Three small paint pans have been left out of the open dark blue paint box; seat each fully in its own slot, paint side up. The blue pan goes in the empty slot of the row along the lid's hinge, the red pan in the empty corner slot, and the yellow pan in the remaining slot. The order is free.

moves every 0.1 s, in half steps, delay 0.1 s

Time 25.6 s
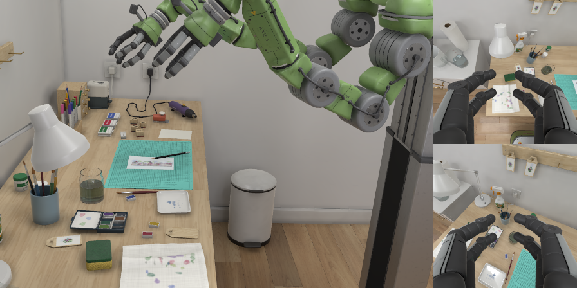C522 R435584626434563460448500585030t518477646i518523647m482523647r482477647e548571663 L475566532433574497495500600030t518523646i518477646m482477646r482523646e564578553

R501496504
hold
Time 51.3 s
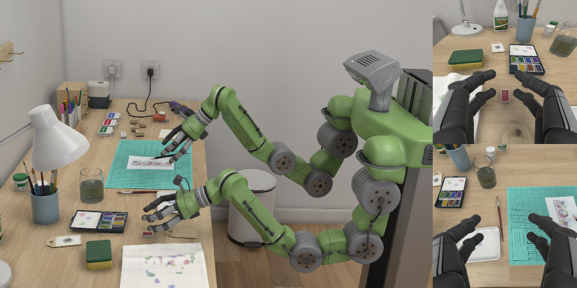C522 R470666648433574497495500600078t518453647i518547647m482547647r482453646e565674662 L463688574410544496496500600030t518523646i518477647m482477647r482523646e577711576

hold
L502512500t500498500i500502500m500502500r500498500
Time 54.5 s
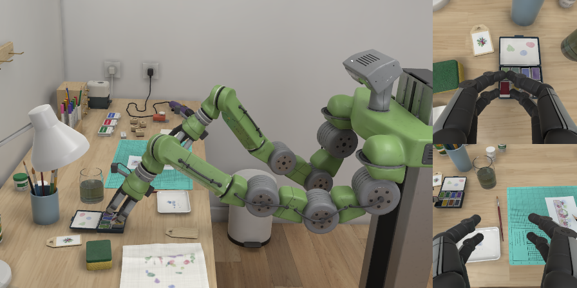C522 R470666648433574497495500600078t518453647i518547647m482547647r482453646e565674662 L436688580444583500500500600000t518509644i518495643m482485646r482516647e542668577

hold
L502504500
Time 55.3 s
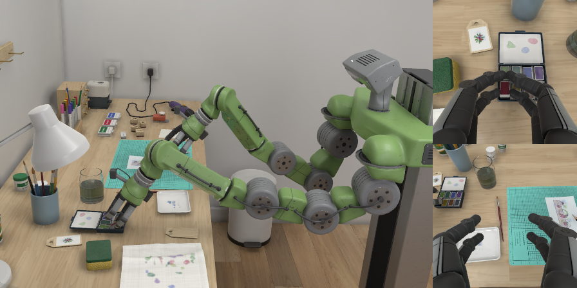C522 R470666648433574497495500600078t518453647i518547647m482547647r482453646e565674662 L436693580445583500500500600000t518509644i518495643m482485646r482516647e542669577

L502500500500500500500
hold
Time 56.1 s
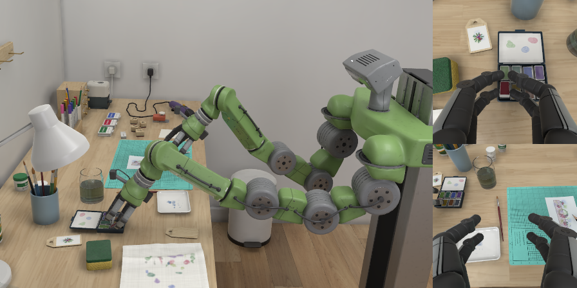C522 R470666648433574497495500600078t518453647i518547647m482547647r482453646e565674662 L436693580445583500500500600010t518514645i518489645m482484646r482517646e542670577

Lm500495500
Lm500498500r500502500
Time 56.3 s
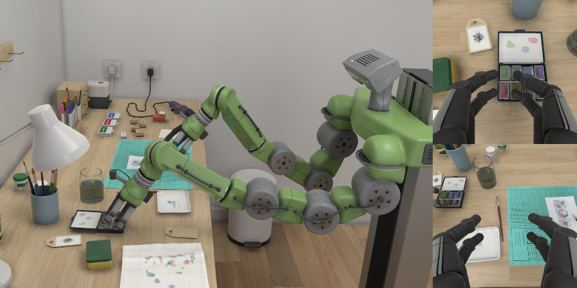C522 R470666648433574497495500600078t518453647i518547647m482547647r482453646e565674662 L436693580445583500501500600026t518522646i518479646m482478646r482521647e542670577

hold
Lm500501500
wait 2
L508476499t500506500i500493500m500494500r500506500
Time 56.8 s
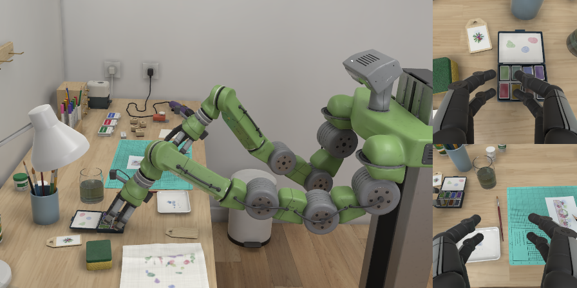C522 R470666648433574497495500600078t518453647i518547647m482547647r482453646e565674662 L436693580445583500501500600029t518523646i518478646m482477646r482523646e542670577

L516454500t500512500i500488500m500488500r500512500
L532430501499500506500t500516500i500483500m500483500r500516500
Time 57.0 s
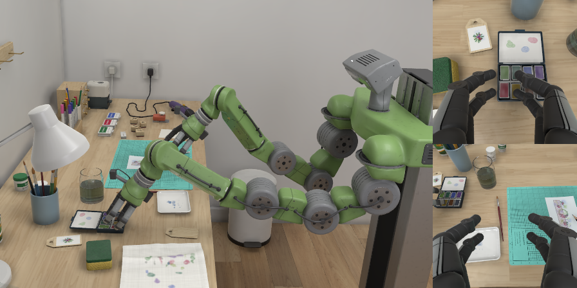C522 R470666648433574497495500600078t518453647i518547647m482547647r482453646e565674662 L436692580445583500501500600032t518524646i518476647m482476646r482524647e542669577

L548422501501500510500t500517500i500482500m500482500r500518500
L561422501500500512500t500515500i500484500m500484500r500516500
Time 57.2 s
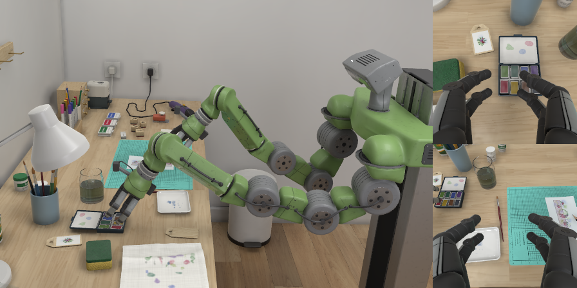C522 R470666648433574497495500600078t518453647i518547647m482547647r482453646e565674662 L439685580443582500500500600051t518534646i518467647m482467647r482533647e543668577

L563432499500500512500
L555450500501500510500
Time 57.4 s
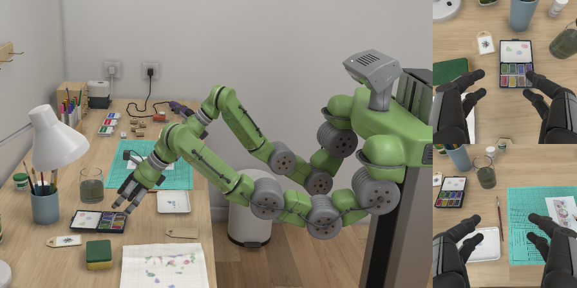C522 R470666648433574497495500600078t518453647i518547647m482547647r482453646e565673662 L445676580439579500500500600072t518544646i518456647m482456647r482544647e547670577

L542464500
L524480501
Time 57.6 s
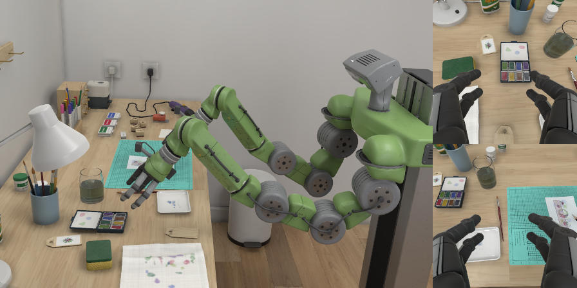C522 R470666648433574497495500600078t518453647i518547647m482547647r482453646e565673662 L451670580436576500500500600081t518548646i518452647m482452647r482548647e550672577

L510492501500500500500
hold
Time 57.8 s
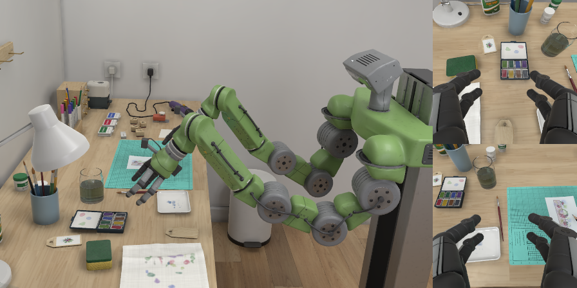C522 R470666648433574497495500600078t518453647i518547647m482547647r482453646e565673662 L454668580435576501500500600081t518549646i518451647m482451647r482549647e551672577

hold
hold
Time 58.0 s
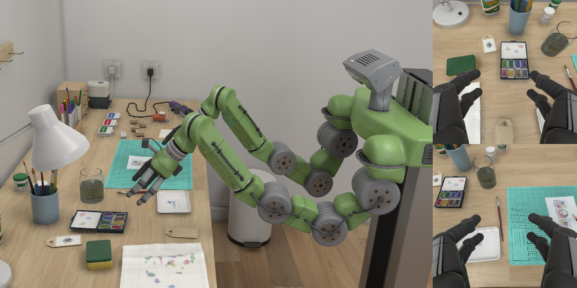C522 R470666648433574497495500600078t518453647i518547647m482547647r482453646e565674662 L454668580435576500500500600081t518549646i518451647m482451647r482549647e551672577

L502498500
hold
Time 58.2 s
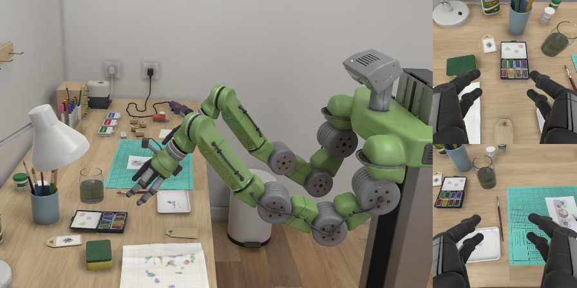C522 R470666648433574497495500600078t518453647i518547647m482547647r482453646e565674662 L454668580435576500500500600081t518549646i518451647m482451647r482549647e551672577

hold
hold
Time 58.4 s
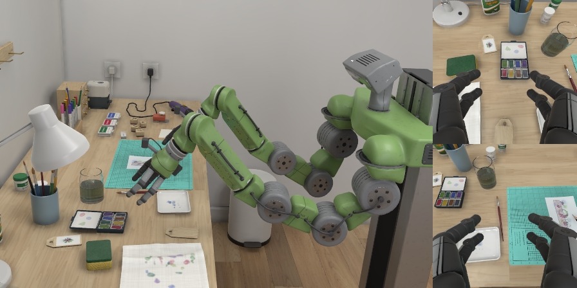C522 R470666648433574497495500600078t518453647i518547647m482547647r482453646e565674662 L454668580435576500500500600081t518549646i518451647m482451647r482549647e551672577

hold
hold
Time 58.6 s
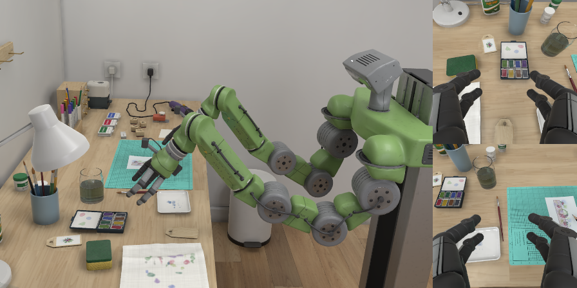C522 R470666648433574497495500600078t518453647i518547647m482547647r482453646e565674662 L454668580435576500500500600081t518549646i518451647m482451647r482549647e551672577

done
